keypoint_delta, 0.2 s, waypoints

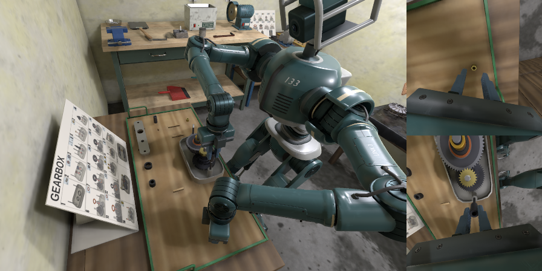R 67 520 469, 0 100 0, 93 0 36, 17. L 76 602 239, 0 100 0, -10 0 -100, 34. Base. Camera 676, 4 68 73, 100 -7 0

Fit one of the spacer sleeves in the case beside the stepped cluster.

R499521500517501506485501494 B500500500
